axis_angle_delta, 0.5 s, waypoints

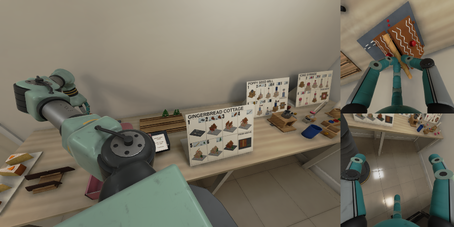R 232 -398 1253, 59 48 -65, 63 -78 0, 142, tips 0 -82 147, 71 41 147, -71 41 147. L -157 802 979, 1 -1 -100, -98 18 -1, 6, tips 0 18 146, 5 -3 146, -6 -5 146. Base. Head 62 40. Camera 58 76 1447, 36 68 -64, 88 -47 0

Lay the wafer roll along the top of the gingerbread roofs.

right position: 0.1 0.0 0.0; rotation: 0.15 0.99 -0.08 0.2
left position: -0.1 0.1 -0.9; rotation: 0.24 0.51 0.82 1.0; gripper: 0.0; thumb: 0.0 -0.6 -0.2; index: -0.7 0.4 -0.4; middle: 0.8 0.5 -0.5
base: 0.0 0.0 0.0
